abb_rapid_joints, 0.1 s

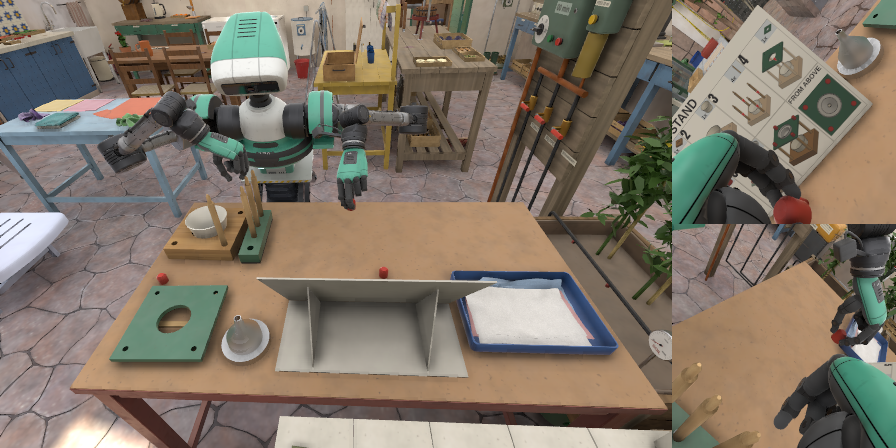R joints 104 35 -60 102 115 -88 -26, 423 -14 261, 0 -1 -100, -17 98 -1, 9, tips 16 27 124, 16 60 124, 6 43 73, -10 41 65, -21 39 59. L joints 67 88 -31 133 76 -75 31, 467 293 200, 12 12 -99, -97 21 -10, 17, tips 15 -29 124, 24 -60 125, 6 -61 125, -10 -43 56, -22 -42 51. Torso joints 164. Base. Camera 1163 283 696, -77 -3 -63, -2 100 -3
T_ROB_R: MoveAbsJ [103.9,34.5,-59.7,101.9,115.3,-87.8,-26.0], vmax, fine, tool0;
T_ROB_R: g_MoveTo 9.3;
T_ROB_R: Set_thumb [15.6,27.4,123.5];
T_ROB_R: Set_index [16.4,59.9,123.9];
T_ROB_R: Set_middle [6.1,43.4,73.1];
T_ROB_R: Set_ring [-9.8,40.6,64.9];
T_ROB_R: Set_little [-21.2,39.1,59.0];
T_ROB_L: MoveAbsJ [66.9,88.3,-30.8,133.1,75.9,-75.2,31.5], vmax, fine, tool0;
T_ROB_L: g_MoveTo 16.6;
T_ROB_L: Set_thumb [15.3,-29.2,124.2];
T_ROB_L: Set_index [23.8,-60.1,125.0];
T_ROB_L: Set_middle [5.6,-61.5,125.2];
T_ROB_L: Set_ring [-10.0,-42.9,55.5];
T_ROB_L: Set_little [-22.0,-41.8,50.6];
Set_torso [164.4];
Set_base [0.0,0.0,0.0];

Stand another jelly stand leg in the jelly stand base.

T_ROB_R: MoveAbsJ [103.0,34.7,-60.1,103.1,114.6,-86.8,-25.6], vmax, fine, tool0;
T_ROB_R: g_MoveTo 4.6;
T_ROB_R: Set_thumb [15.3,29.9,123.2];
T_ROB_R: Set_index [15.6,61.2,123.9];
T_ROB_R: Set_middle [6.0,43.4,73.2];
T_ROB_R: Set_ring [-9.8,41.0,65.0];
T_ROB_R: Set_little [-21.0,39.0,59.0];
T_ROB_L: g_MoveTo 2.1;
T_ROB_L: Set_thumb [16.8,-50.1,117.2];
T_ROB_L: Set_index [21.7,-50.7,121.9];
T_ROB_L: Set_middle [6.0,-51.8,120.8];
T_ROB_L: Set_ring [-10.1,-43.1,55.2];
T_ROB_L: Set_little [-21.6,-41.8,50.6];
Set_base [-0.1,0.0,0.0];
